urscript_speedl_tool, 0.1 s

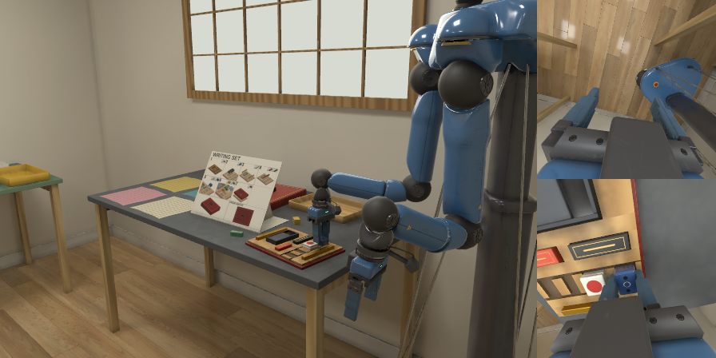R 180 617 1545, 0 100 0, 76 0 65, 33. L 201 530 930, -12 99 10, 59 -1 81, 94. Base. Camera 654, 0 25 97, 100 2 0

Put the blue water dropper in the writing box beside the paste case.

speedl(in_tool([0.000, -0.001, 0.016, 0.00, 0.00, 0.00]), a=5) # right
rq_move(255) # right
speedl(in_tool([0.000, 0.000, 0.000, 0.00, 0.00, 0.00]), a=5) # left
rq_move(0) # left
set_base([0.000, 0.000, 0.00])
